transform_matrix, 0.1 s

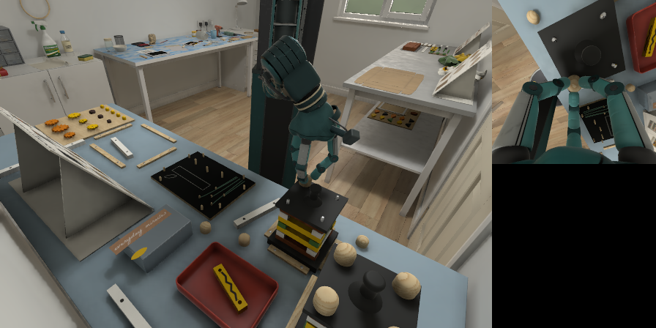R 434 117 160, 12 5 -99, 21 -98 -2, 17, tips 0 -16 152, 15 9 153, -15 9 153. Base. Camera 900 75 501, -80 -16 -58, -23 97 3
matrix: 0.970 0.212 0.117 0.434 0.207 -0.977 0.049 0.117 0.124 -0.024 -0.992 0.160; gripper: 0.017; thumb: 0.000 -0.016 0.152; index: 0.015 0.009 0.153; middle: -0.015 0.009 0.153
base: 0.000 0.000 0.000

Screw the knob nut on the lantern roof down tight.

matrix: 0.979 -0.170 0.110 0.434 -0.176 -0.984 0.042 0.116 0.101 -0.060 -0.993 0.156; gripper: 0.004; thumb: 0.000 -0.016 0.153; index: 0.013 0.008 0.153; middle: -0.012 0.007 0.153
